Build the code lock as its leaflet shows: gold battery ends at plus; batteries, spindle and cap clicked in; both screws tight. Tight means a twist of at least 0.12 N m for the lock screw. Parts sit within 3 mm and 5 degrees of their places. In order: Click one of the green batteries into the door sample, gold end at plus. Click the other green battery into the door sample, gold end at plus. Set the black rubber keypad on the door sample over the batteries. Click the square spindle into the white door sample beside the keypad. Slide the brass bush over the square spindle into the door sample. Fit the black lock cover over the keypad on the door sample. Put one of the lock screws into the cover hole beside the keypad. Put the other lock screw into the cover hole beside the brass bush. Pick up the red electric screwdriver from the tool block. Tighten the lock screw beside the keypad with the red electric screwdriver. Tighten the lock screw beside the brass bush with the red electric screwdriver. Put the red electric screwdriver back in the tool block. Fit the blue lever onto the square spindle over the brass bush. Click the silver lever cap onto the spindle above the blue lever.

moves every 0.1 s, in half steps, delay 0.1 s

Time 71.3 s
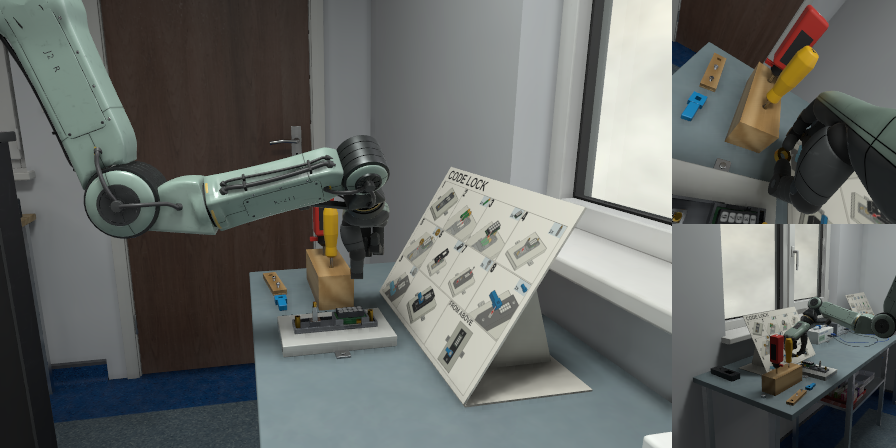C514 R510574469504600507512492599007t522537628i524572630m508554576r487551567e424530428

R439504429494522505500
R448506443494518505500
R464512459494514505500
R475516472496508504500
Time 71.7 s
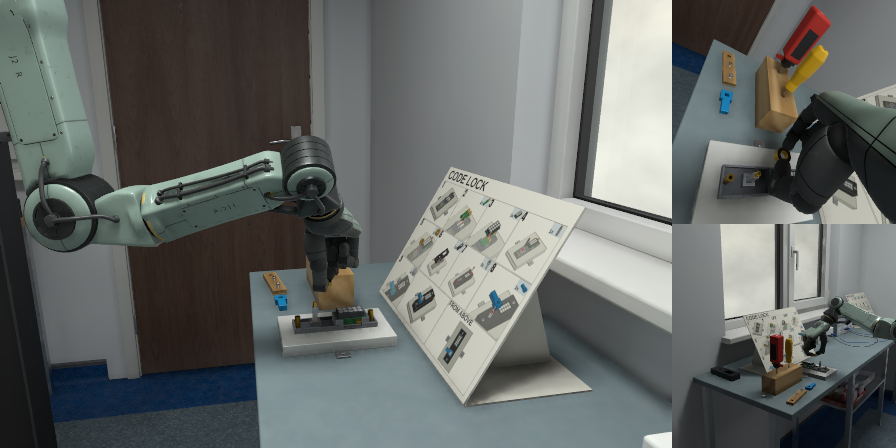C514 R497574454503600504529495595007t522537628i524572630m508554576r487551567e407534425

R487516485498504502500
R495516494
R500510500
hold
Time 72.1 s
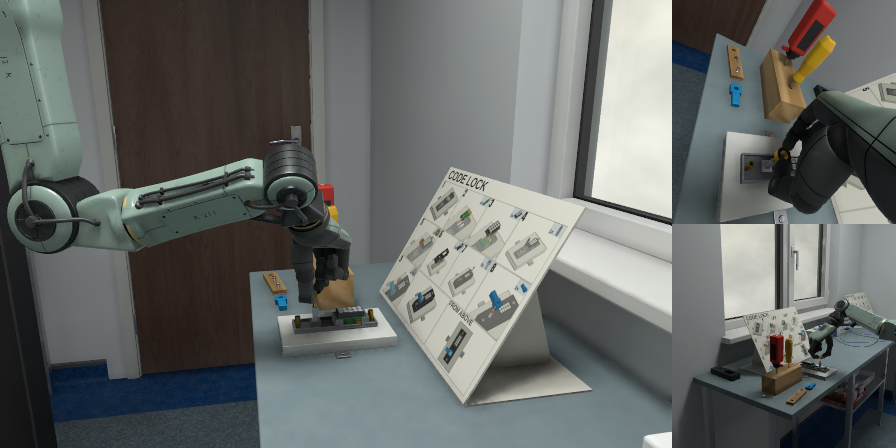C514 R493578450502600503534497594007t522537628i524572630m508554576r487551567e402534425

hold
hold
R500504500
R500508500
R500510500
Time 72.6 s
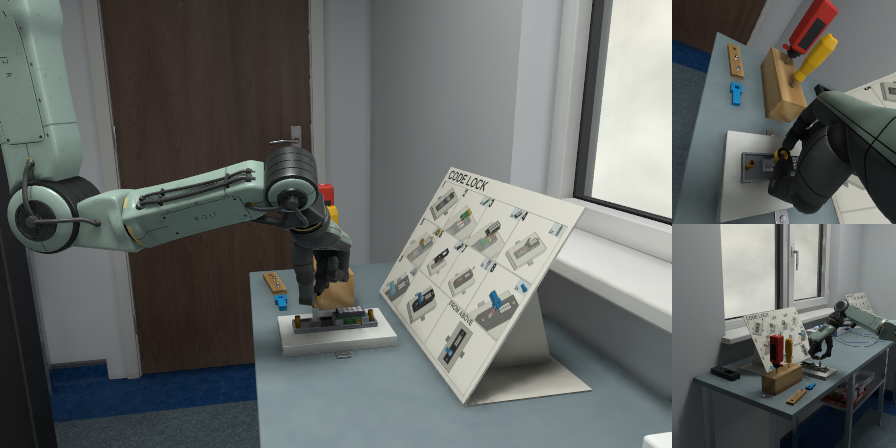C514 R494578450502600503533497594007t522537628i524572630m508554576r487551567e403534425

R502510502498500500500
R502512502
R500512500
R498510498
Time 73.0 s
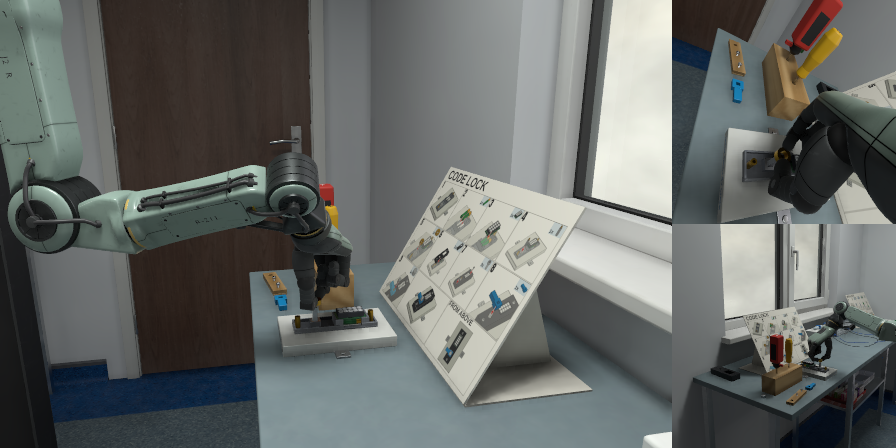C514 R494581450501600502533498594007t522537628i524572630m508554576r487551567e403534425

R500510500
R500510500
R500512500
R500512500
